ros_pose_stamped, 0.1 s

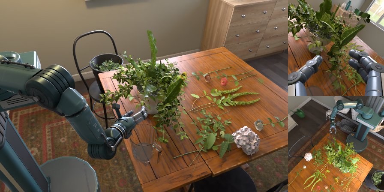R 482 -247 277, 72 66 -22, 67 -57 48, 44, tips 0 -30 123, 10 28 124, -10 28 124. Camera 300 -785 858, 27 70 -66, 93 -36 0
pose: {position: {x: 0.4820, y: -0.2465, z: 0.2771}, orientation: {x: -0.632, y: -0.458, z: -0.621, w: 0.069}}
gripper: {position: 0.0441}
thumb: {thumb_x: 0.0000, thumb_y: -0.0303, thumb_z: 0.1227}
index: {index_x: 0.0097, index_y: 0.0283, index_z: 0.1236}
middle: {middle_x: -0.0097, middle_y: 0.0283, middle_z: 0.1236}

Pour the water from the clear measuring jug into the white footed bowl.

pose: {position: {x: 0.4804, y: -0.3061, z: 0.2797}, orientation: {x: -0.657, y: -0.352, z: -0.655, w: 0.123}}
gripper: {position: 0.0347}
thumb: {thumb_x: 0.0000, thumb_y: -0.0253, thumb_z: 0.1227}
index: {index_x: 0.0097, index_y: 0.0223, index_z: 0.1236}
middle: {middle_x: -0.0097, middle_y: 0.0223, middle_z: 0.1236}
